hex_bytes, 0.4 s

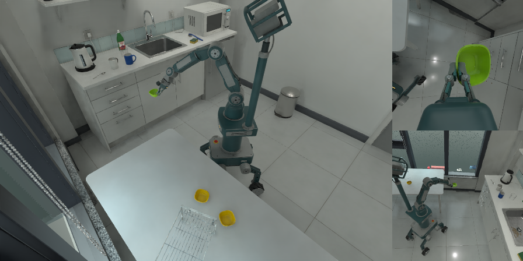R -292 890 1373, -58 80 -17, -73 -42 54, 2. Base. Camera 1129, 0 68 73, 100 0 0

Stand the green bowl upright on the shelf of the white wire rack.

8037FF801800800800FFF8F8DBDB14
